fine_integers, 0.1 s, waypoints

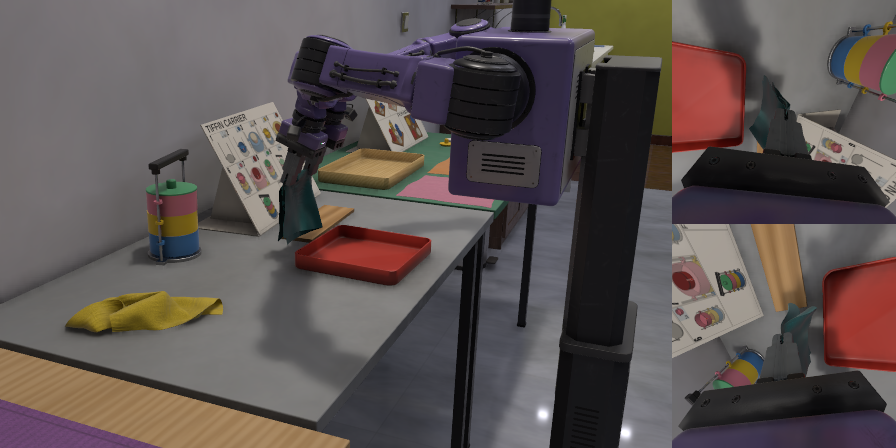R 559 -246 184, 33 -1 -94, -94 4 -33, 3. L 562 -141 184, 34 -1 -94, 94 -4 34, 3. Base. Camera -153 1262 577, 38 -88 -30, -92 -40 1
55864,-24601,18441,-19965,20818,-3550,263,56156,-14072,18400,20725,19928,3509,307,0,0,0

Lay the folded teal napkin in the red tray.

56726,-24579,16981,-19469,20299,-4381,0,57074,-14133,17042,20190,19419,4294,92,15,0,3
